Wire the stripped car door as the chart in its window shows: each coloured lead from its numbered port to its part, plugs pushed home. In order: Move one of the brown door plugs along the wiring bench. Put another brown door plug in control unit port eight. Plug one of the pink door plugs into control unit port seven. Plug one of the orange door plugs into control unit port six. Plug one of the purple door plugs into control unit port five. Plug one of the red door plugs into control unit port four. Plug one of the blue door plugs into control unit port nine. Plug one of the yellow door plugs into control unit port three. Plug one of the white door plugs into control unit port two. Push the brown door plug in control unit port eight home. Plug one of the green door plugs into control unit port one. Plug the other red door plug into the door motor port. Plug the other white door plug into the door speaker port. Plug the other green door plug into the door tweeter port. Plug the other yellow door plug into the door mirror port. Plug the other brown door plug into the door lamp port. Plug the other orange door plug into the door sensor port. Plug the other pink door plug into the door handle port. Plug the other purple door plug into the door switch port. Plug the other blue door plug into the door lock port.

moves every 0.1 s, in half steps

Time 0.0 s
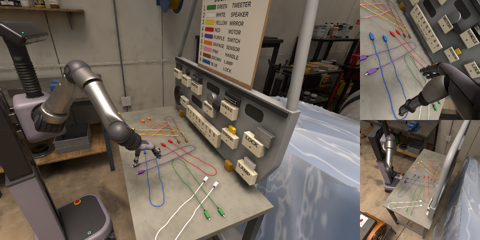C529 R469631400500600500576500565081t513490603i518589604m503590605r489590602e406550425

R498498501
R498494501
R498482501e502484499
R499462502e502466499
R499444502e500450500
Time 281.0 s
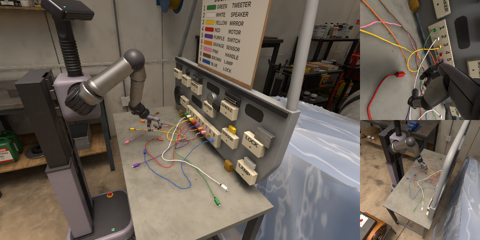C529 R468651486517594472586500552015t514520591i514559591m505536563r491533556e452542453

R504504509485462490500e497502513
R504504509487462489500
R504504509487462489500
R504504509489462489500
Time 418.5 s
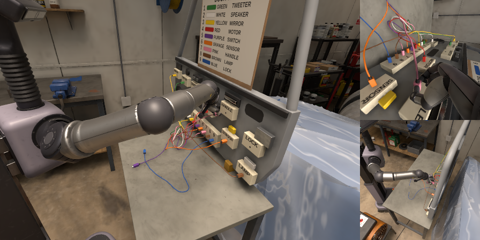C529 R546597441567572515462517591004t515527591i515549592m505538553r492536548e487555353

hold
hold
hold
hold
hold
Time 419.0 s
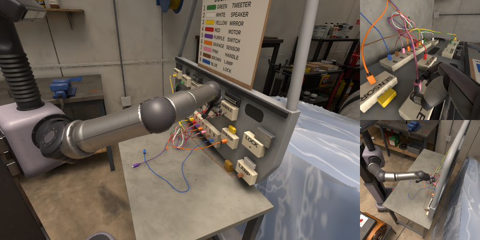C529 R549598442568572515462517591004t515527591i515549592m505538553r492536548e488556355

R501496504
R504494507499498502500
R506494507
R506496507
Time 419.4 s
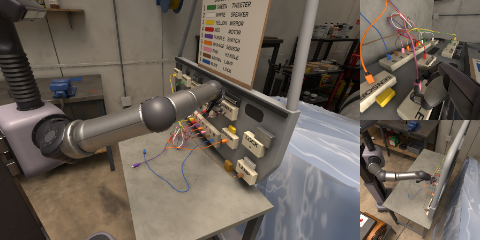C529 R550598443567573515461517590004t515527591i515549592m505538553r492536548e488556356

R507498504
R507498504
R507498504
hold
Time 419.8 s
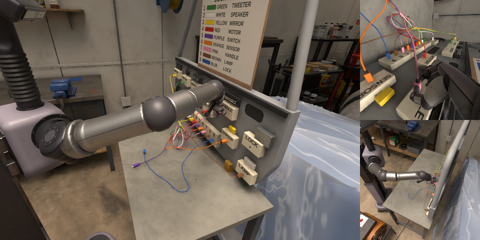C529 R551598444566573515460517590004t515527591i515549592m505538553r492536548e488557358

R505498503
hold
hold
hold
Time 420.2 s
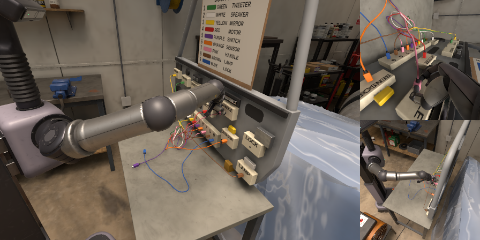C529 R551598444566573515460517590004t516527591i515549592m505538553r492536548e488557359

R509500502
R515500502
R519502503
R522502505
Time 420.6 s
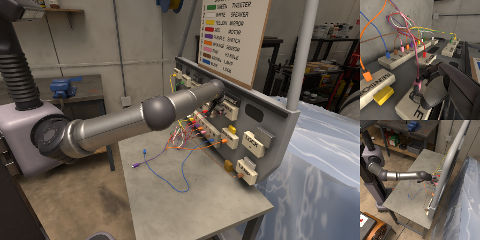C529 R552597444566573516460517590004t516527590i515549592m505538553r492536548e488557360

R526504504
R530506504
hold
hold
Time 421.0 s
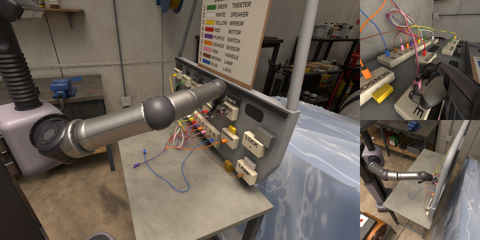C529 R554598445566573516460517590004t518527590i515549592m505538553r492536548e489559362

hold
hold
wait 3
R506500500t500518489i504482488r500501499
R498498501t499508496i501492496r500500499
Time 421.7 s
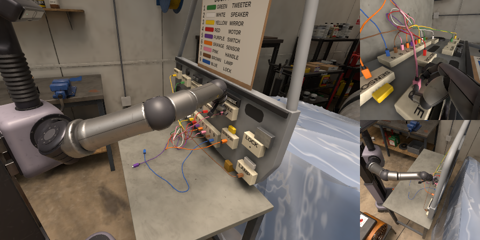C529 R554598445566573516460517590004t518527590i515549592m505538553r492536547e489559362

R494490500t500499500i500501500r500499500
R487482497500502500500t500498500i500502500r500499501
R469464494t500496500i500503500r500500501
R451452486t500496500i500504500
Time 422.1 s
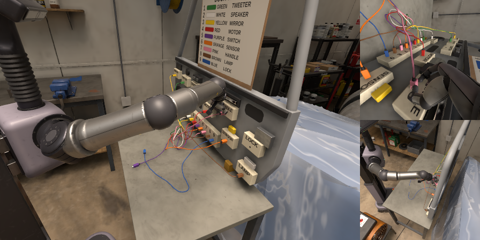C529 R552595444567573515461517590008t518524590i515551592m505538553r492535548e488556360

R435446480t498493501i499508500m500499504r500499503
R431450475t497496500m500499506r500499505
R440462477t497498500m500499506
R456474483m500500505r500499504
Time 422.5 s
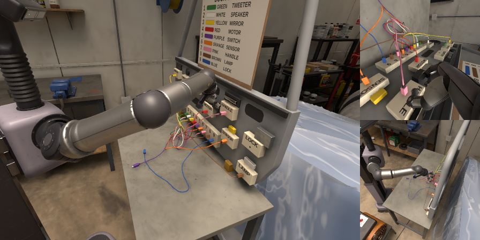C529 R541587440567573515461517590016t515519590i514559592m505536559r492534552e485551352

R475486490t499500500r500499503
Rr500500502
R494498500t499500500m500500501
Rr500500501
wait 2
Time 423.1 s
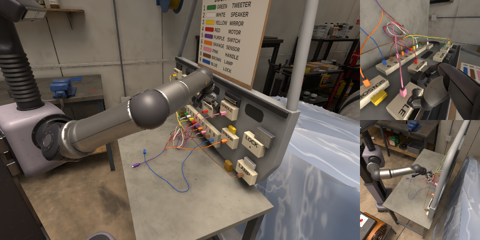C529 R539586440567573515461517590016t514520590i514559592m505536562r492534555e484550349

B502503500
B506511500
B512522500
B519534500
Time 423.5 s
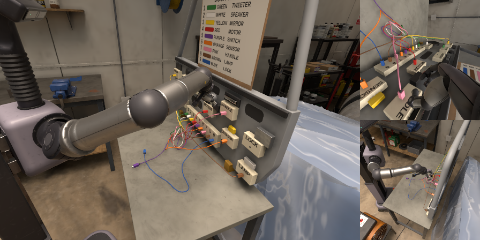C529 R538586443566573515461517591016t514520590i514559592m505536562r492534556e482549354

B525544500
B529552500
B530556500
B531557500
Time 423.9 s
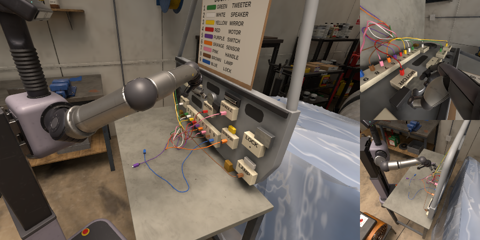C529 R528586466567573515461517590016t514520590i514559592m505536562r492534556e473549375

B531555500
B529551500
B525545500
B519536500
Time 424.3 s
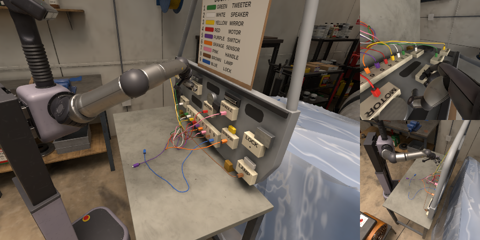C529 R519586489567573515461517590016t514520590i514559592m505536562r492534556e464550398

B513525500
B507512501
hold
hold
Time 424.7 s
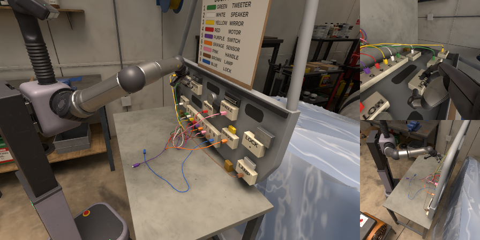C529 R516586496567573515461517590016t514520590i514559592m505536562r492534556e461550405

hold
hold
hold
hold
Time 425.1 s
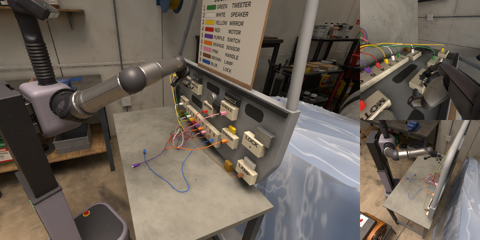C529 R516586496567573515461517590016t514520590i514559592m505536562r492534556e461550405

hold
R495502495500506500500
R488508493500512500500
R476516488502524499500
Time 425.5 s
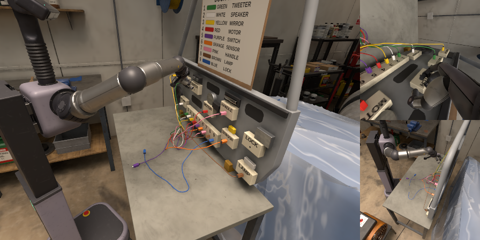C529 R516587495567573513463517591016t514520590i514559592m505536562r492534556e461549404

R468524482502532499500
R464528474502538499500
R464530472502540499500
R464532472502542499500e461448502
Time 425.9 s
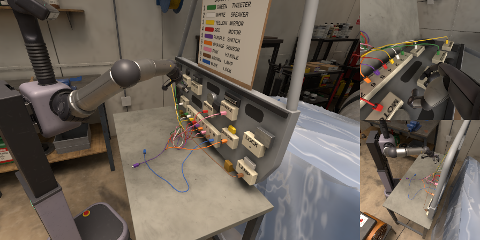C529 R511591491569573501482516597016t514520590i514559592m505536562r492534556e456542402

R464532472502544501500
R463534470504544501500
R463532470504544499500
R463534470502544499500
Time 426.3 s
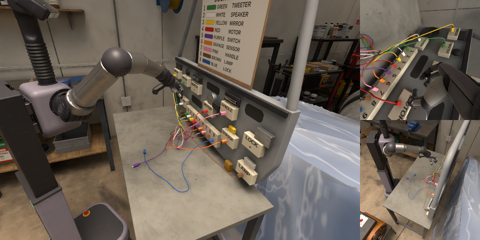C529 R505597485567573485506514599016t514520590i514559592m505536562r492534556e450534405

R464532472502544499500
R464532474502544499500e488484524
R466532474504544499500
R466532472503544497500
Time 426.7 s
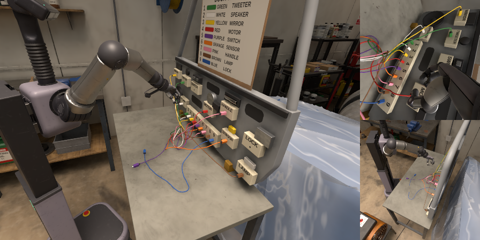C529 R499602480561573470531513594016t514520590i514559592m505536562r492534556e447530409

R466532472503544497500
R466532472501542498500
R466532472502542499500
R466534472502542499500
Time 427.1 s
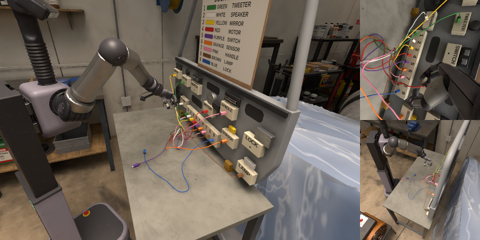C529 R494608475553573456553511584016t514520590i514559592m505536562r492534556e445529414

R466532472501544498500
R466534472501544498500e501502541
R466532472499544498500e501506541
R466534472499544498500e502508541
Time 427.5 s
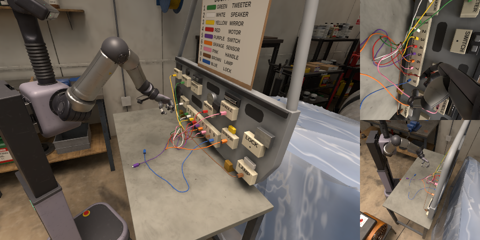C529 R488614470541573445573510568016t514520590i514559592m505536562r492534556e445529421

R465534470499544498500
R465536468501548498500
R462536467501548498500
R462536467499548498500
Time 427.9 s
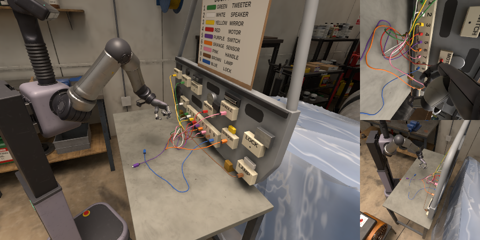C529 R482620464526573436588508546016t514520590i514559592m505536562r492534556e445531428

R465534468499546498500
R467532469499544496500e511520532
R467532469499544496500
R467532469499542496500
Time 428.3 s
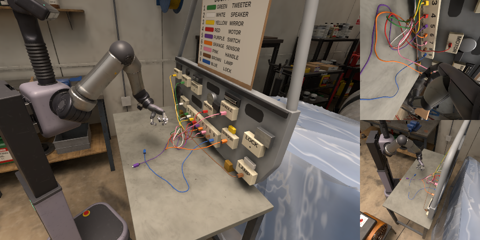C529 R476626458510572432597507521016t514520590i514559592m505536562r492534556e446534434

R467532469499542498500
R467532469499542498500
R469532469499544498500
R469532469499544498500e516526514
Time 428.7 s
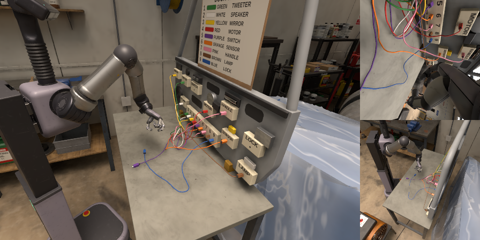C529 R470632453494572431600506497016t514520590i514559592m505536562r492534556e448537438

R469532469499544498500e520528511
R467532467499542498500e520528507
R467532467498542499500
R467532467497542497500
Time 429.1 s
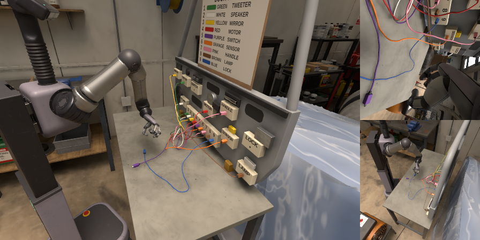C529 R465637448478572434596504472016t514520590i514559592m505536562r492534556e451541440

R469532467497544497500
R469532467499544498500
R468532465499544498500e523528492
R466532466498542499500e524528489
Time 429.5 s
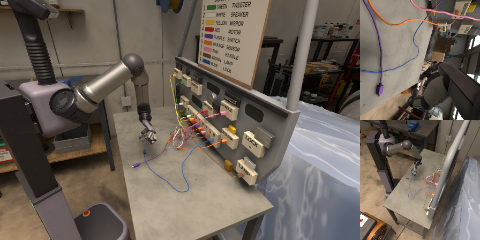C529 R459643442463572441586503449016t514520590i514559592m505536562r492534556e454546441

R466532466498542499500
R467532467498542499500
R467534467498542499500
R469540469498540499500
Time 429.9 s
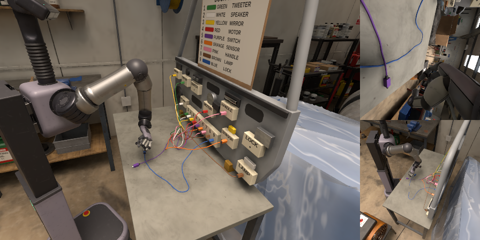C529 R453649437450571451571501430016t514520590i514559592m505536562r492534556e458550439

R471548470498536499500e524540489
R477558477499528498500
R484566486500518500500
R492560494
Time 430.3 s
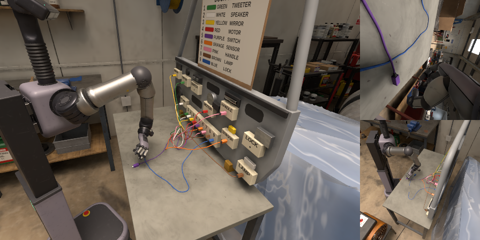C529 R449658433442571460557500418016t514520590i514559592m505536562r492534556e461558439

R496546499
R498526501
hold
hold
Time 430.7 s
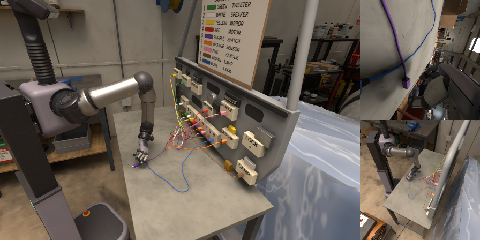C529 R449664433442571460556500417016t514520590i514559592m505536562r492534556e462563441

hold
hold
R496512501501500496500
R494526500502498493500e501518510
R492534500e502526514
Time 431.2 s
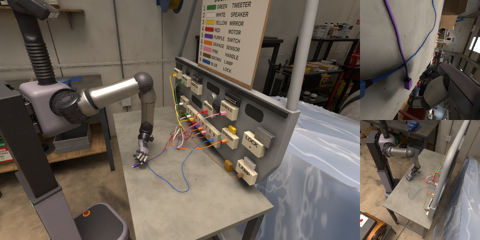C529 R449666433443572461557500418016t514520590i514559592m505536562r492534556e462564442

R494532500e503526510
R496524499
R498518499
hold
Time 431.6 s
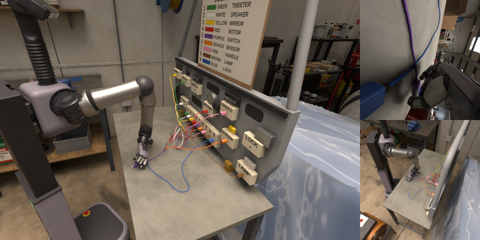C529 R448671433444573460557499418016t514520590i514559592m505536562r492534556e462568444

hold
hold
hold
Rt501505500i501495500
hold
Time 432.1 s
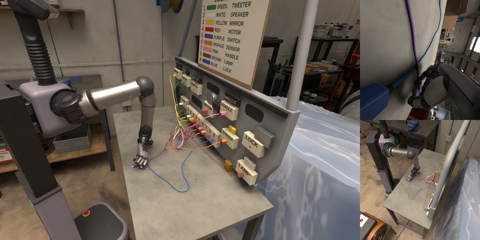C529 R448671433444573461557499418012t514522591i515557592m505536562r492534556e462568444

Ri500494500
Rt500502500i500495500
Ri501494500
Rt500502500i501494500
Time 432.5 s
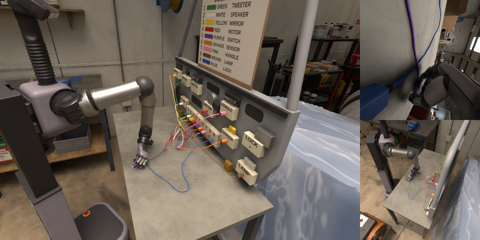C529 R448671433444573461557499418006t515525591i515550592m505536562r492534556e462568444

Rt500503500i501494500
Rt500503498i500496497
Rt501512493i502488491m500500498r500500498
Rt502520488i504482485m500500497
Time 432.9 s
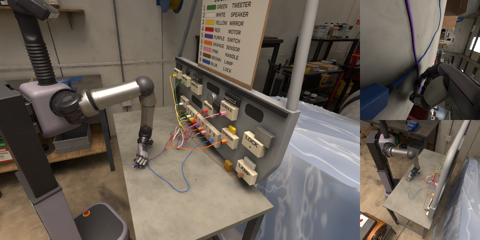C529 R448671433444573461557499418004t515526590i517548592m505536561r492534555e462568444

R498494501t503522487i504481484r500500497
R498486501t503523487i504479484m500500497
R498472501r500500498
R498456499t504523486m500500497r500500498
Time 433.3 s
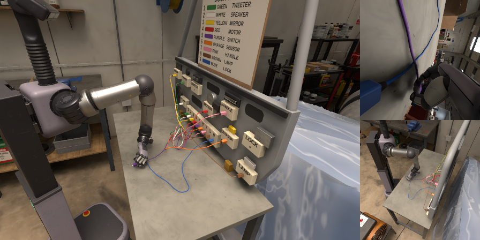C529 R448669433444573461557500418004t514526591i515548592m505536558r492534552e462566443

R498448501i505478482r500500498
R498454499e497464480
R498468501m500500498r500500498e498476486
R498482501e500488492
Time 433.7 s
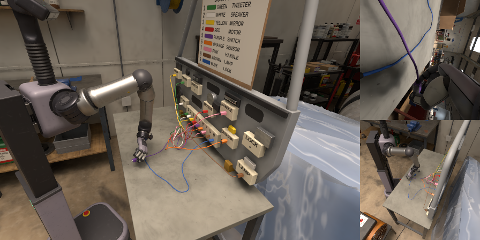C529 R448662433444573461557500418004t516526591i516548592m505536555r492534550e461560441

Re499496498
Rt502523484m500501498r500501498
hold
hold
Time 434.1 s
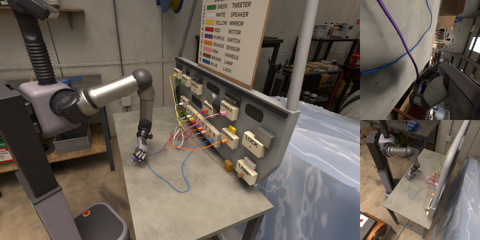C529 R448661433444573461557499418004t516526591i516548592m505537553r492535548e461559440

R498484501500498500500
R499466502500496500500r500501499
R503444510500490500500e489456482
R509430518502482499500e483448482
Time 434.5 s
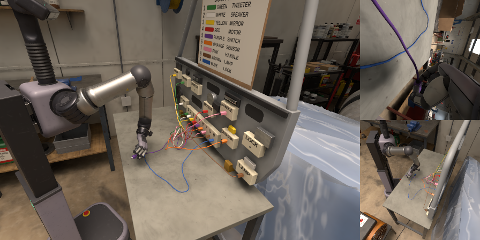C529 R449656433445573459560500420004t516526591i516548593m505537553r492535547e460556439

R516434529502472501500e480452489
R520448538503464503500
R524462543503460505500
R524468545503458505500
